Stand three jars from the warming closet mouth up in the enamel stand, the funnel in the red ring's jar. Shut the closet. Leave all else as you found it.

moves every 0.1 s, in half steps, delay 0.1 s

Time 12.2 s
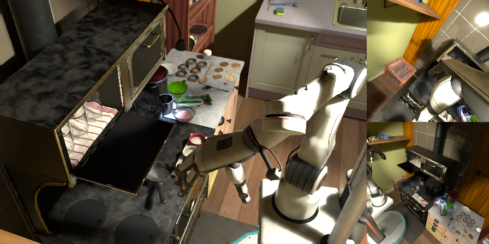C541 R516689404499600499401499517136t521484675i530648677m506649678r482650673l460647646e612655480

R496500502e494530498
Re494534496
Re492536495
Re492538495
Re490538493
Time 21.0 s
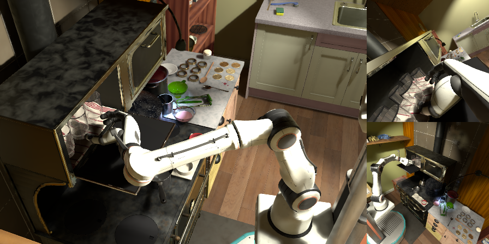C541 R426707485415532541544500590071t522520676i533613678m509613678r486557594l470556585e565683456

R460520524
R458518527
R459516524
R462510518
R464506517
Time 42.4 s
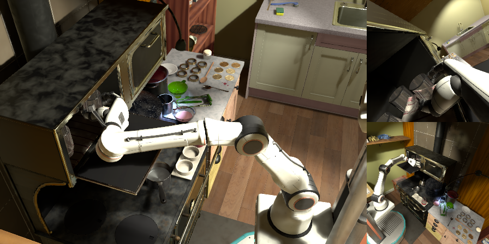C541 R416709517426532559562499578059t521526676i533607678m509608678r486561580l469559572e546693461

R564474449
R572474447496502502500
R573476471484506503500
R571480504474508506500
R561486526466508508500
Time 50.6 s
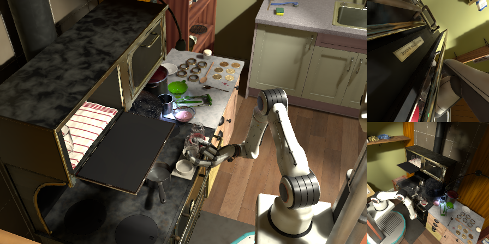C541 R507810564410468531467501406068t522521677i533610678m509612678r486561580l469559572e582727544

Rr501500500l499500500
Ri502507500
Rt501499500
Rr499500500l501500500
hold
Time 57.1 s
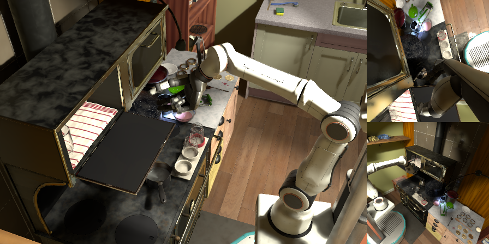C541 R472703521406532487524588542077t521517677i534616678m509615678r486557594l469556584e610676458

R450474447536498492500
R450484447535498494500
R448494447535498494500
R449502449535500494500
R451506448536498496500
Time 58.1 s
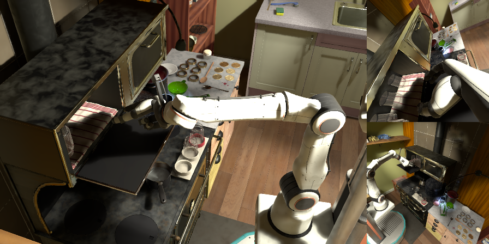C541 R446700491410541511528537588077t521517677i534616678m509615678r486557594l469556584e598676465

R455518431537490502500
R454522429536488505500
R448526430534488506500
R441530437529488506500
R429532463519492502500
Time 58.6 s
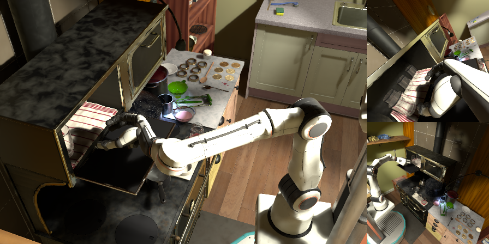C541 R433704471407534516519506598077t521517677i534616678m509615678r486557594l469556584e586677461

R425530496507496501500
R436522511
R458516514
R480508510
hold
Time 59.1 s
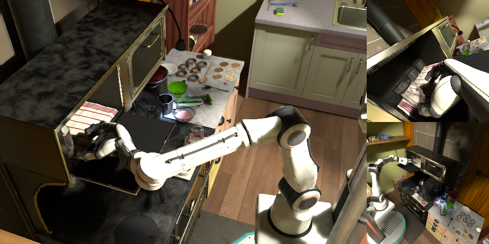C541 R418709469406532515516500599077t521517677i534616678m509615678r486557594l469556584e571680457

hold
R498504505
hold
hold
R498504505
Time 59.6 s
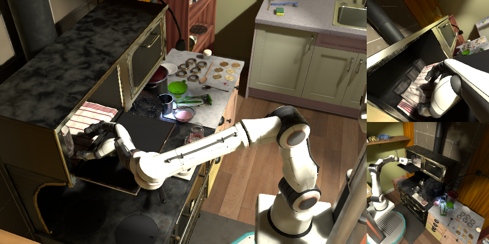C541 R418709469406532515516500599077t521517677i534616678m509615678r486557594l469556584e571680457

hold
R498504505
hold
hold
R496502502
R492502502
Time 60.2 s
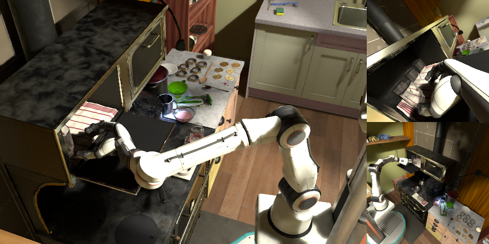C541 R418709470406532515516500599077t521517677i534616678m509615678r486557594l469556584e571680457

R479506503
R467508505
R457510507
R454506507
R459506507
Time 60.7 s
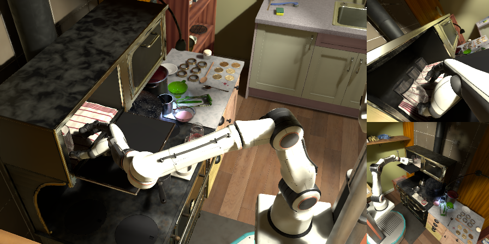C541 R412710471406532515516500599077t521517677i534616678m509615678r486557594l469556584e565682456

R465506506
R465504506
R465504506
R470504506
R476504505
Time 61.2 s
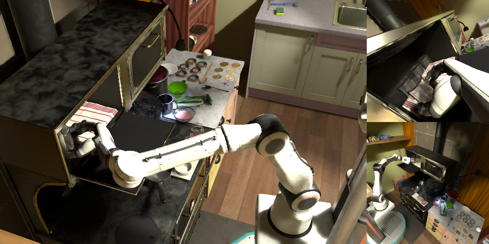C541 R402711472406532515516500599077t521517677i534616678m509615678r486557594l469556584e557687455

R487502504
hold
hold
Rt500504500i500496500m500496500
Rt500510500i500490500m500490500
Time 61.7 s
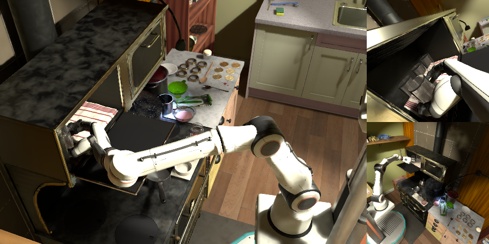C541 R399711473406532515516500599077t521517677i534616678m509615678r486557594l469556584e554688454

Rt500512500i500488500m500488500
Rt500501500i500500499m500501500
Rt501509498i500500499m499499499r500500498l501500498
Rt501522496i499494498m499493497r500500496l501501496
Rt502529494i499487498m499487496r500500496
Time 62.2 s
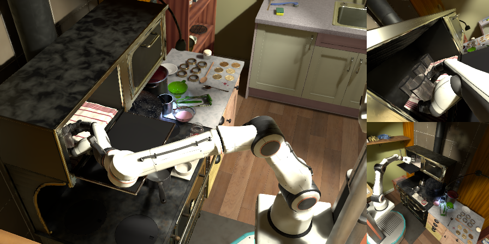C541 R399711472406532515516500599063t522525676i534609677m509610677r486557593l470556583e554688454

Rt501526495m500487497r499500496l501501496
Rt502529494i499483498m500483497r499500496l501501497
Rr500500496l500501497
Rt502530494r500501496l500501497
Rr500501496l500501497
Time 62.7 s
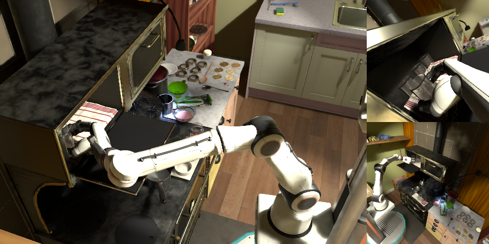C541 R399711473406532515516500599060t521525676i534606678m509608678r486557586l470558577e554688454

hold
Rr500501497l500501497
hold
R497504499r500502498
hold
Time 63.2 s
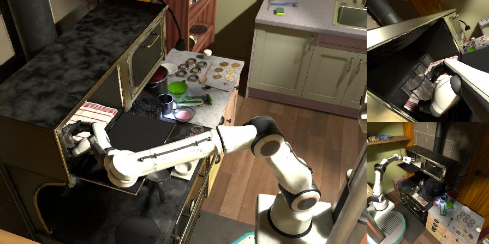C541 R399711473406532515516500599060t521525676i534606678m509608678r486559581l469559573e554688454

Rr499502498
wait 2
R504490498
R514478498
R536472496
R559476494
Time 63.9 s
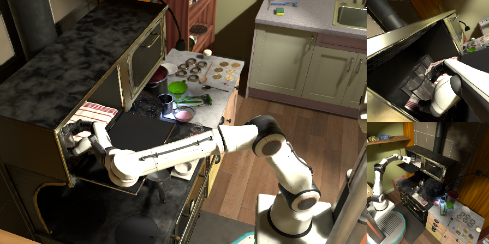C541 R401709472406532515516500599060t521525676i534606678m509608678r486561580l469559572e556687454

R578474491
R590474490497500499500
R596474491494502501500
R598476495489506501500t504531494
R598478500485508501500
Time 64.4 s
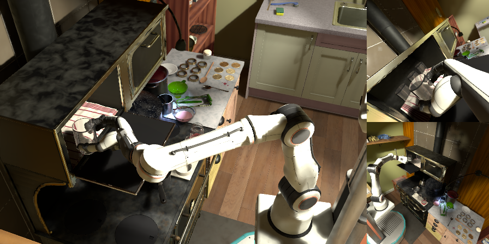C541 R423701469406531515516502599060t521525676i534606678m509608678r486561580l469559572e576679458

R598480506480510501500
R598486510473512500500
R596492514470514497500
R590500516467516496500
R582506518465516497500
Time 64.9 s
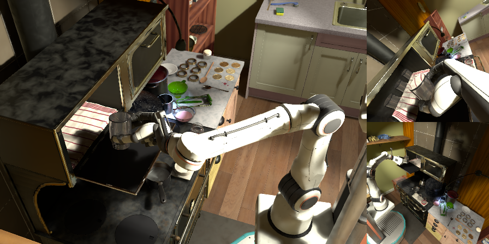C541 R451696470407533517525522594060t521525677i534606678m509607678r486561580l469559572e598676465

R575510517464516495500
R570514517465516492500
R565516515465514492500
R562518514465514492500
R560520513466514490500
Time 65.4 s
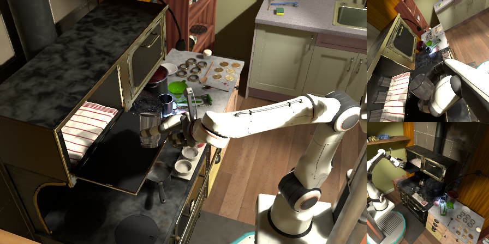C541 R473699474411543517539550578060t522525677i534606678m509607678r486561580l469559572e612677470

R557522512466514490500
R552524511466512490500
R547526510465512488500
R545528511465512488500
R542528513465510488500
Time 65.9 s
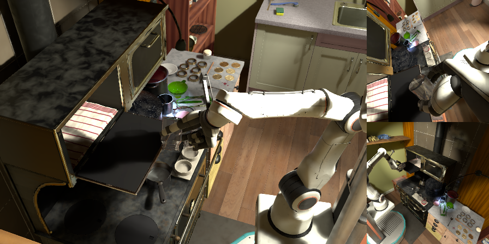C541 R489706476417554511551567553060t522525677i534606678m509607678r486561580l469559572e622679471

R536530516465510488500
R531532518466510490500
R525536524466510490500
R520540528466510490500
R514544538467512492500
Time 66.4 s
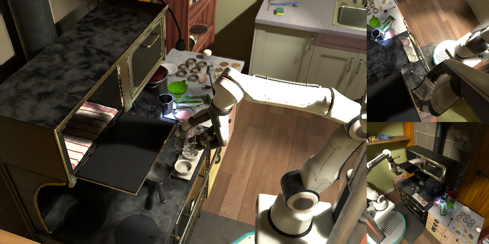C541 R500715480423564499561575523060t522525677i534606678m509607678r486561580l469559572e627680464

R509550547466512494500
R507558556465512497500
R506562564466512499500
R507566565468512502500
R508570567467512505500
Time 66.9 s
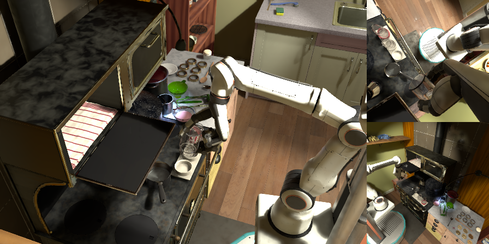C541 R503729493424564485565575491060t522525677i534607678m509607678r486561580l469559572e619679455

R512570565468512507500t501531493i498485497
R513570565469514509500
R514568556472514511500
R515566549473514513500
R514562542472514516500
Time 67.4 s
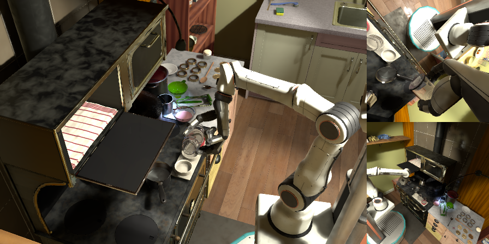C541 R506747510417550475556572460060t522525677i534607678m509607678r486561580l469559572e605676457

R514558538473514518500
R510552531473516518500
R508546525476516518500
R505544520476516520500
R502540517476516520500
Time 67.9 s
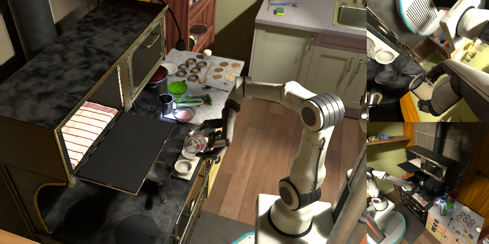C541 R509761520407527476537566434060t522525677i534607678m509607678r486561580l469559572e597676469

R499534516476516520500
R498530514476516520500t500531493
R497526512477518522500
R493522512479520521500
R490520511479520521500
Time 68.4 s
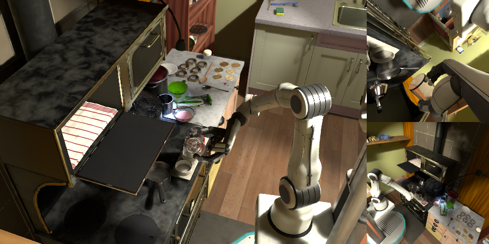C541 R509768525401502487512554417060t522525677i534607678m509607678r486561580l469559572e592678484

R489518510477520522500
R487518511479520521500
R486516513479520521500
R485516514478522519500
R483516515480522519500
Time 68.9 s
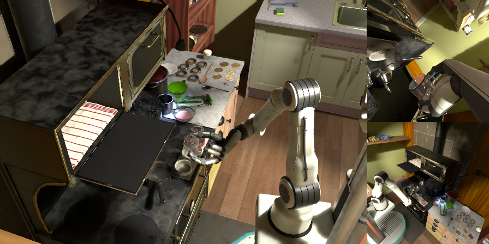C541 R507772530402480508486535407060t522525677i534606678m509607678r486561580l469559572e589683498

R481516516480522519500
R479518517479524517500
R477522518479524517500
R477530518478524515500
R477548516483518511500
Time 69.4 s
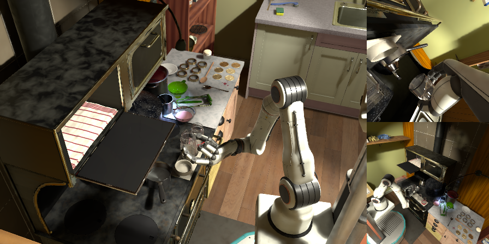C541 R502775536412468534461511409060t522525677i534606678m509607678r486561580l469559572e583690512

R477562511489512505500
R481554507495506503500
R488540503
R494522501t500531493
hold
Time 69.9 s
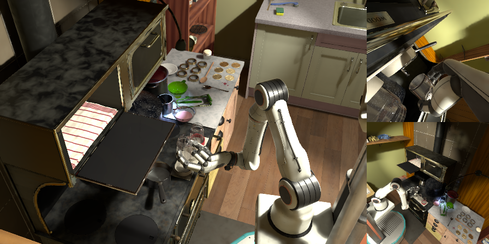C541 R498788540418466546451500413060t522525677i534606678m509607678r486561580l469559572e573703525

hold
hold
hold
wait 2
R499500498
hold
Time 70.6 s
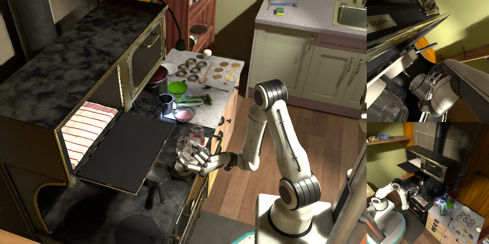C541 R498789540418467546451500413060t521525677i534606678m509607678r486561580l469559572e573704525

R497502499
hold
hold
R498514501
R496530502
R496544502
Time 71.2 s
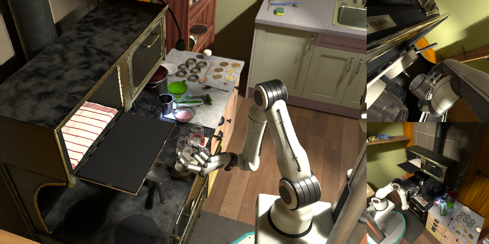C541 R498790540418467546451500413060t521525677i534606678m509607678r486561580l469559572e573705526

R495552504501500497500
R497548504
R496538502
R497532499
R497530499
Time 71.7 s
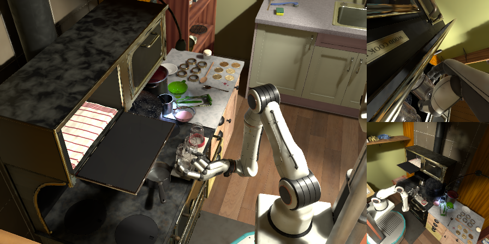C541 R498802541418467546451501413060t521525677i534606678m509607678r486561580l469559572e570715533

R498528501
R498528501
R497526499
R499524498t500523496i499489498m500489497
Rt500508499i500496499m500496499
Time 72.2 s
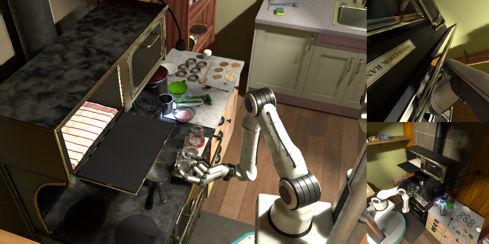C541 R498809541418467546451501413060t521525677i534606678m509607678r486561580l469559572e568722537

R498506501t500499500i500501500m500501500
Ri500501500m500501500
Rt501499500i500502500m500502500
Rt501499500i500502500m500502500
Rt501496500i500504500m500504500
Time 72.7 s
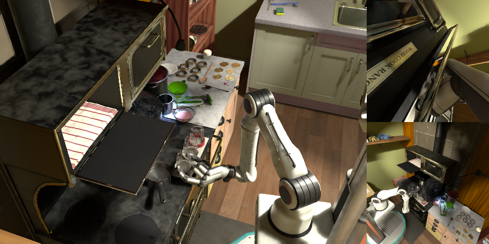C541 R498811541418467546451501413065t521523677i534608678m509610678r486561580l469559572e568724538

Ri500503500m500503500
Rt500498500m500501500r500498503l500499502
Rr500497509l500499505
Rt500501500r500499507l500498504
Rr500499504l501498507
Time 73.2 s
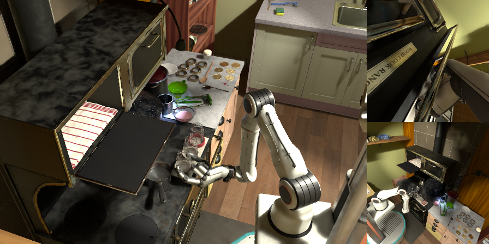C541 R498811541418467546451501413071t521519677i534612678m509613678r486558583l468558575e568724538

Rr500500503l501499504
Rl500501504
Rr500500503l501500502
R499500498r500500503l501500502
R510494493r500500503
